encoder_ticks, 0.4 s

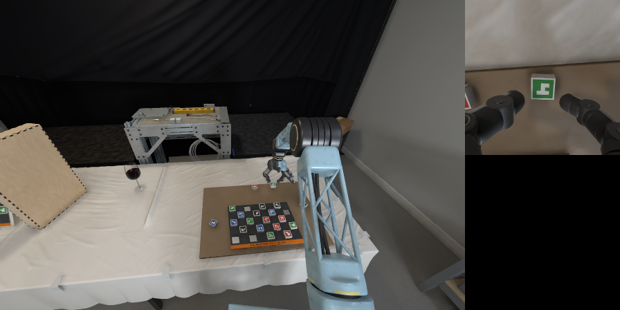R joints -2 50 -3 79 3 51 85, 852 0 811, -1 0 -100, 5 -100 0, 41, tips 0 -33 176, 30 124 157, 0 31 178, -30 123 159. Torso joints 416. Base. Head 5 35. Camera 28 210 1584, 81 6 -58, 8 -100 0
2028,2615,2016,2951,2079,2631,3019,41,0,-33,176,30,124,157,0,31,178,-30,123,159,416,0,0,2048,2099,2450

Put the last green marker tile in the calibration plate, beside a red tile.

2029,2630,2018,2949,2078,2615,3008,42,0,-34,175,30,124,157,0,31,178,-30,125,157,416,0,0,2048,2099,2450
